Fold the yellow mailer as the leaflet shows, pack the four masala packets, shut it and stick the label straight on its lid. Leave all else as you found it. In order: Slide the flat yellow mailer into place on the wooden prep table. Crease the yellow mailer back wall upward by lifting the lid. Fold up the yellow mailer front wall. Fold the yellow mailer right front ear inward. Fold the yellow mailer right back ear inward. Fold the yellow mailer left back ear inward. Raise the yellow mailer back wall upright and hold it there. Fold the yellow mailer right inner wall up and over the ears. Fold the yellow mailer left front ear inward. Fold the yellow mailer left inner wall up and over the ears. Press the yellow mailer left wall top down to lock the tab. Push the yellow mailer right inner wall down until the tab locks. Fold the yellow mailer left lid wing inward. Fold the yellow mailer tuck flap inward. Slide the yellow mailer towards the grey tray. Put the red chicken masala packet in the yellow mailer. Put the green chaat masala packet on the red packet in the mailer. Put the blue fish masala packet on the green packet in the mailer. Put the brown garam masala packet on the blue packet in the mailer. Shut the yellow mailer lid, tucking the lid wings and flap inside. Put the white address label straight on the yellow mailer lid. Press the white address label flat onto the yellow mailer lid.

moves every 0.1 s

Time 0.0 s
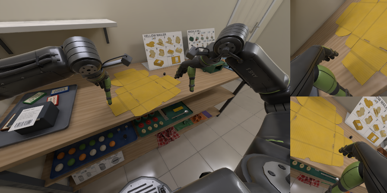C542 R545566349500600500467500594096t515488623i521606624m504606625r487607622l472604602e613557301 L458569334500600500534500406096t515512623i521394624m504394625r487393622l472396602e399534276 E481541

R499499499 L499499499
R499497499 L499497499
R499491499e500493500 L500492499e500493500
R500484498e501485499 L500485499e500485500
R500478498e500480500 L499478498e500480500
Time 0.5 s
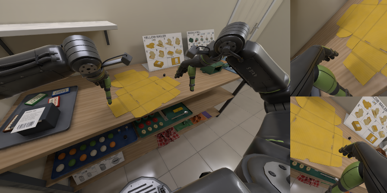C542 R546565349500600499467500594096t515488623i521606624m504606625r487607622l472604602e613558302 L458568334500600500534500406096t515512623i521394624m504394625r487393622l472396602e399535276 E481541

R499474499e498479502 L499474498e501478500
R499475499e499480502 L499476499e501479500
R499481499e500482500 L500480499e501481501
R500480499e501481499 L500480499e500481501
R500477499e500478499 L500477499e500478500
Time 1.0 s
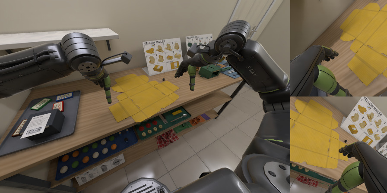C542 R545564349500600500467500594096t515488623i521606624m504606625r487607622l472604602e612559302 L458567334500600500534500406096t515512623i521394624m504394625r487393622l472396602e399535276 E481541

R499477498e501478499 L499477499e500478500
R499478498e501479499 L499478498e500479500
R499478499e500479499 L499479498e500480500
R500478499e500480500 L499479499e500480500
R500479499e500481499 L500480499e500480500
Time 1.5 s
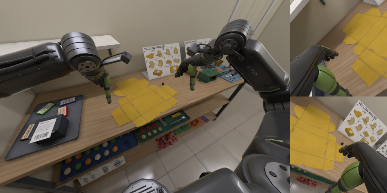C542 R546564349500600500467500594096t515488623i521606624m504606625r487607622l472604602e612558302 L458567334500600500534500406096t515512623i521394624m504394625r487393622l472396602e399534276 E481541

R499482498e501481498 L500482499e500481501
R499487498e503482496 L500487498e499485501
hold
hold
hold
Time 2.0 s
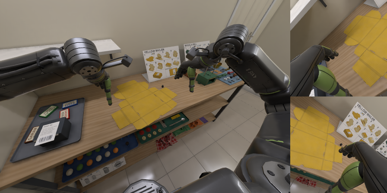C542 R545566349500600499467501594096t515488623i521606624m504606625r487607622l472604602e613558301 L458569334500600500533500406096t515512623i521394624m504394625r487393622l472396602e399534276 E481541

L499497499
hold
B500499500
B501493503
B503483507
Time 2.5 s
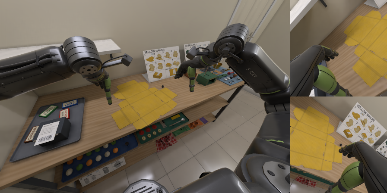C541 R546565349500600500467500594096t515488623i521606624m504606625r487607622l472604602e614558301 L459569334500600500534500406096t515512623i521394624m504394625r487393622l472396602e400534277 E481541

B506470512
B508460515
B510452518
B510448519
L500499499 B510449520
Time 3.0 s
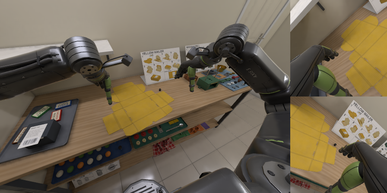C542 R546566349500600499467501594096t515488623i521606624m504606625r487607622l472604602e610558298 L458569334500600500534500406096t515512623i521394624m504394625r487393622l472396602e397534275 E481541

B510453519
B508460516
B506470511
B504480507
hold
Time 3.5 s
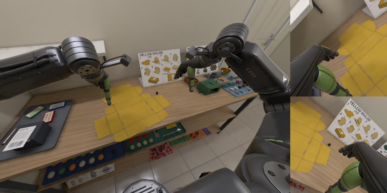C542 R545566349500600499467501594096t515488623i521606624m504606625r487607622l472604602e611557301 L457569333500600500534500406096t515512623i521394624m504394625r487393622l472396602e397534275 E481541

hold
hold
hold
hold
hold
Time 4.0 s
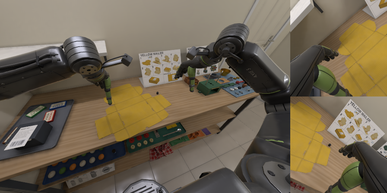C541 R546565349500600500467500594096t515488623i521606624m504606625r487607622l472604602e613558301 L458569334500600500534500406096t515512623i521394624m504394625r487393622l472396602e400534276 E481541

hold
hold
hold
hold
E503500
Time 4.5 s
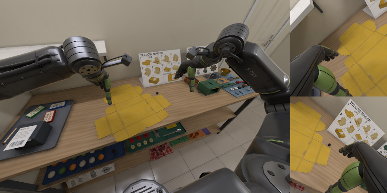C542 R546566349500600500467500594096t515488623i521606624m504606625r487607622l472604602e613558301 L458569334500600500534500406096t515512623i521394624m504394625r487393622l472396602e399534276 E481541

E521502
E547504
E569505
E571505
E551504
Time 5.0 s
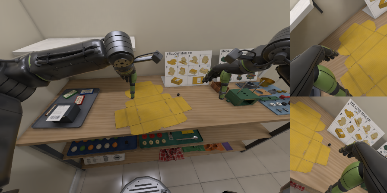C543 R576565333500600499494501600096t515488623i521606624m504606625r487607622l472604602e628557268 L488568341500600500507500400096t515512623i521394624m504394625r487393622l472396602e415534302 E497543

hold
hold
hold
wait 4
Li499500500m500505500r500501500
Li497500500m500529496r500518501l500506503
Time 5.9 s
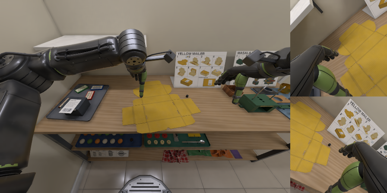C543 R582565328500600500500500600096t515488623i521606624m504606625r487607622l472604602e630557261 L495568342500600500501500400096t515512623i521394624m504395625r487393622l472396602e420534307 E500543

Li496500500m501553477r501548490l503533506
Li495500500m502553460r502563461l507560489
Lm502531455r502544449l507557460
Lm501511471r501518460l502530455
Lm500501489l500504471
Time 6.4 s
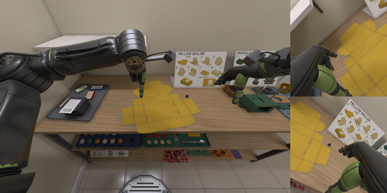C543 R582565328500600500500500600096t515488623i521606624m504606625r487607622l472604602e630557261 L495568342500600500501500400072t515512623i515395624m506456577r490460574l478463571e420534307 E500543

Lm500501497r501500497l500498489
Lr501500495l501500495
hold
L500500500500501499500
L503501502501503499500e502509503
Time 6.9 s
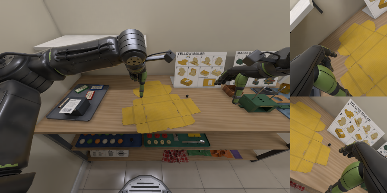C543 R582565328500600500500500600096t515488623i521606624m504606625r487607622l472604602e630557261 L495568342500600500501500400072t515512623i515395624m506457575r490460566l479461559e420534307 E500543

L506501505501505498500e503516505
L508503508501507496500e501521505
L509504512502508495500e500526505
L509505515503508494500e501532505
L508507517504509494500e504539505
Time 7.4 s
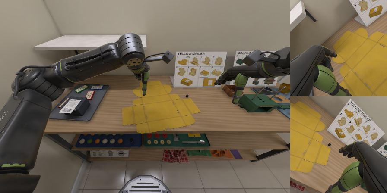C543 R582565328500600500500500600096t515488623i521606624m504606625r487607622l472604602e630557261 L499570347506600502489503401072t515512623i515395624m506457575r490460566l479461559e421546310 E500543

L505509521505508494500e501545502
L500512524506507493500e502548499
L494516527506505494500e503550496
L487519528507503496500e502550492
L480525529507501497500e502551488
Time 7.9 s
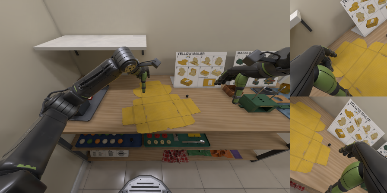C543 R582565328500600500500500600096t515488623i521606624m504606625r487607622l472604602e630557261 L499579362517598511477515404072t515512623i515395624m506457575r490460566l479461559e422572308 E500543

L474529528506499499500e502550484
L469534526505497501500e502546482
L465538522504496503500e502542480
L463540518503495504500e502539478
L463539513502495505500e502533479
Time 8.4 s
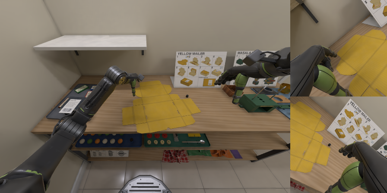C543 R582565328500600500500500600096t515488623i521606624m504606625r487607622l472604602e630557260 L482598376514597520481522404072t515512623i515395624m506457575r490460566l479461559e423596298 E500543

L465537508501495506500e501528480
L469531505501496506500e501522483
L475525502500497504500e501516486
L483517500500498503500e501510491
L491509499e501505495
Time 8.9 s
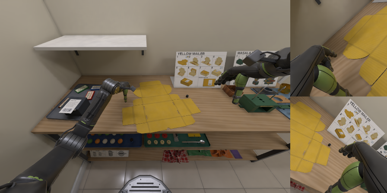C543 R582565328500600500500500600096t515488623i521606624m504606625r487607622l472604602e630557260 L467614379504598521485521403072t515512623i515395624m506457575r490460566l479461559e423607290 E500543

L496502499e501502499
hold
hold
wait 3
L499498498
hold
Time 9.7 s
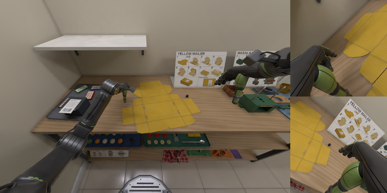C543 R582565328500600500500500600096t515488623i521606624m504606625r487607622l472604602e630557260 L466614379503598521485521403072t515512623i515395624m506457575r490460566l479461559e423608289 E500543

hold
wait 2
Ri499500500m500493500r500499500
Ri497500500m500467494r500480501l501492504
Ri495500500m501445473r501448487l503463506
Ri495500500m502449457r502437457l507439486
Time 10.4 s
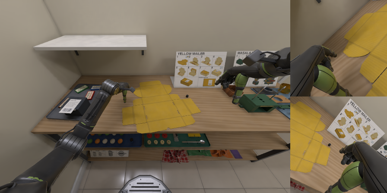C543 R582565328500600500500500600085t515488623i518605624m504572618r488582622l473592608e630557260 L466614379503598521485521403072t515512623i515395624m506457575r490460566l479461559e423608289 E500543

Rm502472461r502458447l506447460
Rm501491478r502486461l505473456
Rm500497491r501499487l501496474
Rm500500494r500500498l500500491
Rr500500498
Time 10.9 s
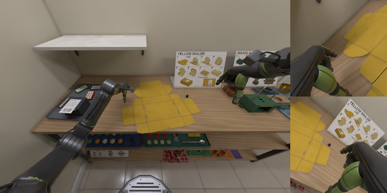C543 R582565328500600500500500600072t515488623i515605624m506543575r490540570l479539563e630557260 L466614379503598521485521403072t515512623i515395624m506457575r490460566l479461559e423608289 E500543

Rr500501497l500500498
R497499500500500501500r500500498l500500498
R494500502500499503500r500500498
R490501505500498505500l500500498
R486502507500498508500
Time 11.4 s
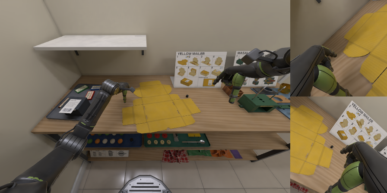C543 R579566330494600499498501600072t515488623i515605624m506544574r490540566l479539561e630558261 L466614379503598521485521403072t515512623i515395624m506457575r490460566l479461559e423608289 E500543

R481502509500498511500
R477502512500498513500
R473502514500498516500
R470502515499497519500
R467501516499498522500
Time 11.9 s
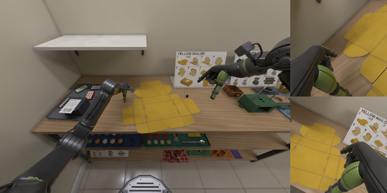C543 R564567337465594496493501600072t515488623i515605624m506544574r490540566l478539560e627562266 L466614379503598521485521403072t515512623i515395624m506457575r490460566l479461559e423608289 E500543

R466500518498499525500
R465498519497500528500
R464496521496501531500
R466494523495503533500e490520511
R470493525493505535500e489521510
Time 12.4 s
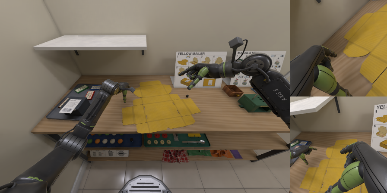C543 R544564349420560491494506600072t515488623i515605624m506544574r490540566l478539560e622571273 L466614379503598521485521403072t515512623i515395624m506457575r490460566l479461559e423608289 E500543

R476493528492507537500e487525509
R482494532490509540500e484529509
R491497536488511541500e483531507
R501502540486514542500e481532505
R511510543484517544500e479534502
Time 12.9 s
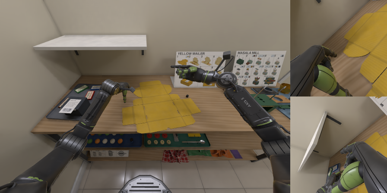C543 R538561369401486506502528596072t515488623i515605624m506544574r490540566l478539560e614587277 L466614379503598521485521403072t515512623i515395624m506457575r490460566l479461559e423608289 E500543

R522522544482520545500e478535498
R531533543481522545500e477535496 L499499499
R537533537481523548500e474535495
R540518527483522554500e470534496
R543504515488520559500e467531496
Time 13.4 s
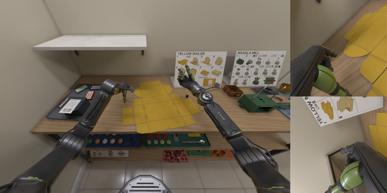C543 R559571391459425552493560580072t515488623i515605624m506544574r490540566l478539560e600606275 L466614379503598521485521403072t515512623i515395624m506457575r490460566l479461559e423608289 E500543

R548501504494519563500e465529496
R553511496496519565500e464527495
R557527492498518568500e463524495
R550539498496514565500e468514502
R532539510495506554500e479503511
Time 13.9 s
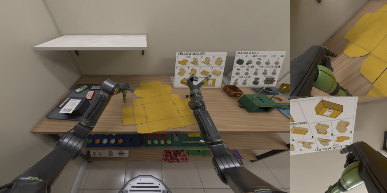C543 R591586392564449558455536582072t515488623i515605624m506544574r490540566l478539560e583619272 L466614379503598521485521403072t515512623i515395624m506457575r490460566l479461559e423608289 E500543

R515530518495500543500e489494517
R506526520494498538500e494491518
R499524519494496537500e495490518
R495523517494496536500e495490516
R490520515495496536500
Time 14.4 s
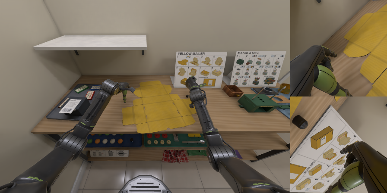C543 R593604403576509564435505576072t515488623i515605624m506544574r490540566l478539560e578615281 L466614379504598521485521403072t515512623i515395624m506457575r490460566l479461559e423608289 E500543

R485518514495496535500
R481515513495496534500
R480512511494496532500
R482511508491497530500
R485510504487498527500
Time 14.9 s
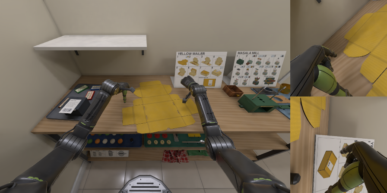C543 R583614409552558563437477574072t515488623i515605624m506544574r490540566l478539560e577609288 L466614379504598521485521403072t515512623i515395624m506457575r490460566l479461559e423608289 E500543

R486509500485498525500e508482514
R487507496485498523500e512481512
R488504494485498521500e510481511
R488500492486498519500e508482511
R488498491486498518500e507483509
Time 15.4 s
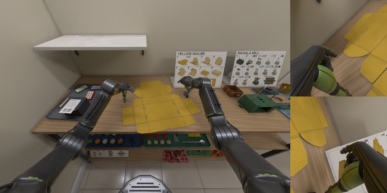C543 R575619406521588542444475579072t515488623i515605624m506544574r490540566l478539560e582599294 L466614379503598521485521403072t515512623i515395624m506457575r490460566l479461559e423608289 E500543

R490496491488499516500e507484508
R491494491489499514500e506486507
R492493491490498513500e505486507
R493492491491499511500e504488505
R494492492493499509500e503490504
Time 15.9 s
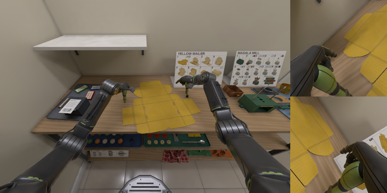C543 R570617401498597524448478583072t515488623i515605624m506544574r490540566l478539560e585592298 L466614379503598521485521403072t515512623i515395624m506457575r490460566l479461559e423608289 E500543

R495494493494499507500e502492504
R497494495496499506500e501493503
R498495496497499504500e500495502
R498496497498500502500e500496502
R498498497499500501500
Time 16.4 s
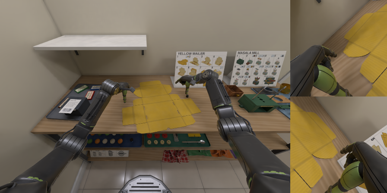C543 R568615399489598518449480584072t515488623i515605624m506544574r490540566l478539560e586590299 L466614378503598521485521403072t515512623i515395624m506457575r490460566l479461559e423608289 E500543

hold
R500499499
hold
hold
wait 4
R499511499t500503501i500494502 L499512499t500497501i500506502
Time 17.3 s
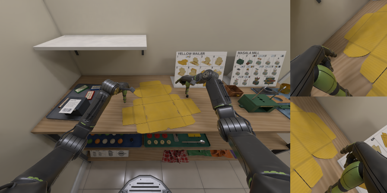C543 R568615399489598518449479584072t515488623i515605624m506544574r490540566l478539560e587589299 L466614378503598521485521403072t515512623i515395624m506457575r490460566l479461559e423608288 E500543

R499524499t500512502i500483502 L499524499t500488502i500518502
R499527498t500511501 L499527499t500489501i500516501
R500521499t500512500i500489500 L499521499500500500500t500488500i500511500
R500517499t500509499i500498499 L499517499t500491499
R499513498t500509500i500497500 L499513499t500496500
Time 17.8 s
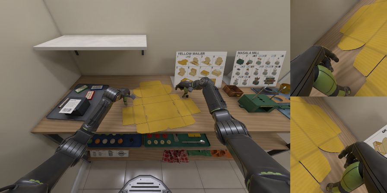C543 R568628399489598518449479584046t515505624i515588625m506544574r490540566l478539560e585593297 L466627379503598521485521403046t515496624i515413626m506457575r490460566l479461559e423612284 E500543

R499507498i500497500 L499508499t500490500i501513499m500500498r500499499
Rt500510500i500490500m500500499r500500499l500500499 Lt500496500i500503500m500499500r500499500
Rt500501500i500498500m500499500r500500501 L500499499t501484499i501512499m500500499r500500499
Rt500510499i500491499m500500499r500500499 Lt500501500i500495500m500500501r500500501
Rt500497500i500504500m500500501r500500501l501500500
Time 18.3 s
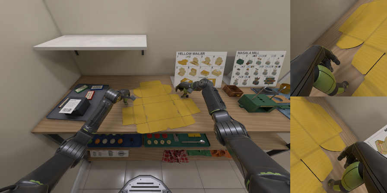C543 R568629399489598518449479584032t515515624i515579625m506544574r490540566l478539559e584594297 L466629378503598521485521403033t516486624i516420625m506457574r491460566l479461559e423613283 E500543

Lt499506500i499493500
R499497499
R499497498
R499497498
hold
hold
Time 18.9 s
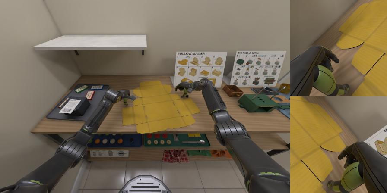C543 R568629399489598518449479584040t515510624i515585626m506544575r490540566l479539559e584594297 L466629378503598521485521403039t515490624i515416625m506457574r491460566l479461559e423613283 E500543

hold
R500499499
R499500499 L499500499
R499500499 L499501499
R498501498 L499501499
R495501492500501500500 L495501496500501500500
R490500484500503500500 L491501492500502500500
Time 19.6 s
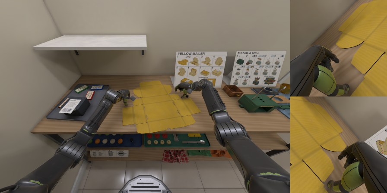C543 R567630397489598518450479584040t515510624i515585626m506544575r490540566l479539559e585596296 L465630378503598520484521403039t515490624i515416625m506457574r491460566l479461559e423613282 E500543

R488500479500503500500 L488501489500502500500
R487500478500503500500 L487501489500503500500
R488501480500503500500 L488502489500503500500t500501500
R487502480500503500500 L488502490500503500500
R487503479500503500500 L487503490500503500500
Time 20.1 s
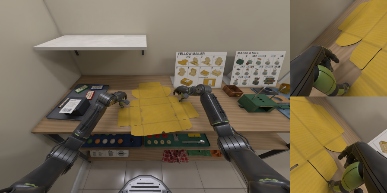C543 R561630387491598519455479586038t513511624i515585626m506544575r490540566l479539559e588605286 L459630373504598521479521404037t516488624i515416625m506457574r491460566l479461559e416614278 E500543

R487503479499502500500t502498500 L487503489500503500500t498504500
R487503479499502500500t503497500 L487504489500503500500
R486503480500503500500 L487504489500503500500t497506501
R486504479500503500500t504496501 L487505489t497507501
R486504479499503501500t504495501 L487505489499503501500t497509500
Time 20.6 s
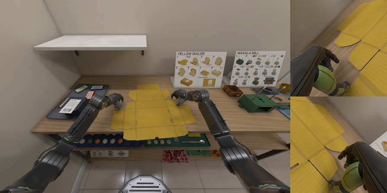C543 R555630378492598520458479588038t513512624i515585626m506544575r490540566l479539559e590611278 L454630368506598521475521406034t517486624i515416625m506457574r491460566l479461559e409614273 E500543

R487504479499503501500 L486505488499503501500t496511500
R487505479499503500500t505494500 L486505488500503500500t496512500
R486505478499503500500 L487505488500503500500t496512500
R486505478500502500500t505493500 L487506488500503501500
R486505478500502500500 L487506488500503501500t496512499
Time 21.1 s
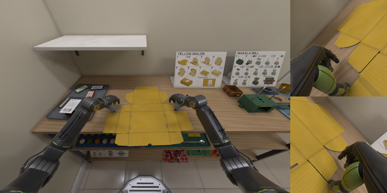C543 R548630367492598519463479591038t515511624i515585626m506544575r490540566l479539559e589616271 L448630363507598520470521407037t516488625i515416625m506457574r491460566l479461559e402612267 E500543

R487505479499503500500t504493500 L487506488500503500500
R490505486 L490506492t496512499
Rt504492500 Lt496511499
hold
R499505499 Lt496510499
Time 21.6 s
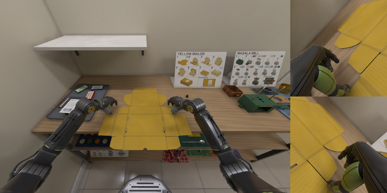C543 R544630360493598519466479592039t515510624i515585626m506544575r490540566l479539559e588619268 L444630360507598520467521408041t515492624i515416625m506457574r491460566l479461559e398611264 E500543

R499504499t504488500i500505500 L499505498t496512499i500497500
R500497502500500501500t504474498i500516500 L501495499
R501488507500501503500t504469495i500518499 L504484498500500500500t497511499
R506487515499504510500t501473491i500514498 L518482489501499498500t500502500
R510491521498506517500t497495498 L533488475501498497500t503493501
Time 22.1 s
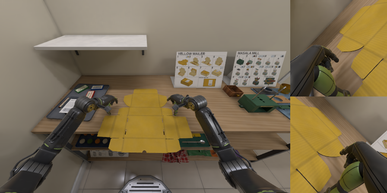C543 R545627363487597518470479593079t520480620i515603625m506544575r490540566l479539559e588617270 L447625358508598520468521408054t511503623i515413625m506457574r491460566l479461559e399611265 E500543

R514496525498507522500t496507502 L543496465500497497500t503491501
R514498526498508523500t498510504 L546499462500496497500
R514500526497508523500t500507503 L546500462500496497500t501496500
R513500527497508524500 L546500462500496496500
R512500526497508524500t499502501 L545500462499496496500
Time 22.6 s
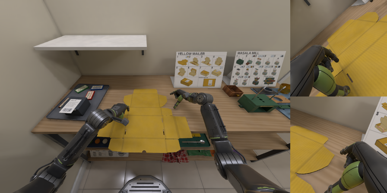C543 R550626378450585517493477597071t517487623i515604624m506544575r490540566l479539559e584616276 L471625338513597521476523406044t515494624i515413625m506457574r491460566l479461559e411621260 E500543

R512501526497508523500 L546500461499496496500
R511501525497508522500 L545501462500497496500
R509502523497508521500 L542503464500497497500
R503505517498506516500 L528510475501498498500
R497508511499504510500 L512517489502499499500
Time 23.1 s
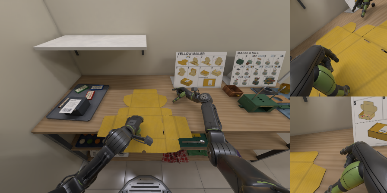C543 R554627391423560520514485598070t515488623i515604624m506544575r490540566l479539559e578613284 L494627320517596522483525405044t515494624i515413625m506457574r491460566l479461559e428630251 E500543

R490510506499502505500 L502518496
R485511502 L499514499
R477507500500501500500 L499509500
R469503499 Lt501501500
R464500500e491505497 L499507500499500500500
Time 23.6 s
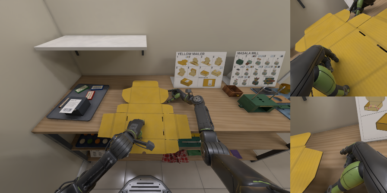C543 R544631394420557522517486598071t516488623i515604624m506544575r490540566l479539559e572614285 L495632320518595524484527405043t514493624i515413625m506457574r491460566l479461559e427630248 E500543

R465500500e497503498 L499507501498500500500
R478500500e499502499 L499507502490500502500
R492500500 L500508504481500504500
L501509504476500505500t501503501i500501501e513492540
Rt498499500 L501510503475501505500e504486544
